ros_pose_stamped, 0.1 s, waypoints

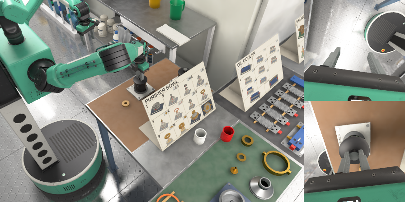R 528 -343 115, 1 0 -100, 8 -100 0, 23. L 456 82 178, 0 0 -100, -96 -28 0, 70. Base. Camera -114 -1187 1115, 43 50 -75, 75 -66 0
right_pose: {position: {x: 0.5285, y: -0.3431, z: 0.1150}, orientation: {x: 0.999, y: 0.040, z: 0.004, w: 0.001}}
right_gripper: {position: 0.0226}
left_pose: {position: {x: 0.4564, y: 0.0818, z: 0.1778}, orientation: {x: -0.799, y: 0.602, z: -0.003, w: 0.001}}
left_gripper: {position: 0.0704}
base: {forward: 0.0000, left: 0.0000, turn_left: 0.000}

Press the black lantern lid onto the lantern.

right_pose: {position: {x: 0.5280, y: -0.3428, z: 0.1158}, orientation: {x: 0.999, y: 0.040, z: 0.003, w: 0.000}}
right_gripper: {position: 0.0004}
left_pose: {position: {x: 0.4557, y: 0.0823, z: 0.1780}, orientation: {x: -0.798, y: 0.602, z: -0.002, w: 0.002}}
base: {forward: -0.0003, left: -0.0003, turn_left: 0.001}
